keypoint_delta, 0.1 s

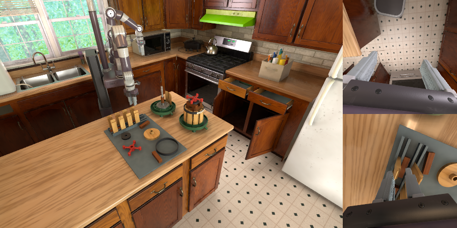R -311 694 1172, 1 100 1, 93 0 -37, 26. L -317 505 1856, 1 100 0, -37 1 93, 94. Base. Camera 1777, -2 57 82, 100 3 0

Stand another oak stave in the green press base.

R486505495508499515487500484
